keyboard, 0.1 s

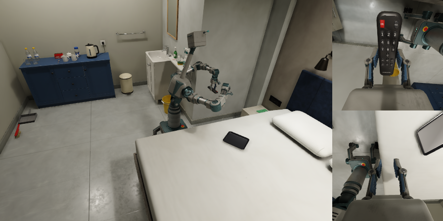R 608 1109 1732, -1 100 -3, 33 -2 -94, 32. L 566 1078 2032, 1 100 0, -93 1 -38, 45. Base. Camera 1956, 0 57 82, 100 0 0

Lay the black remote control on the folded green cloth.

L> x13 B 29 0 0.0
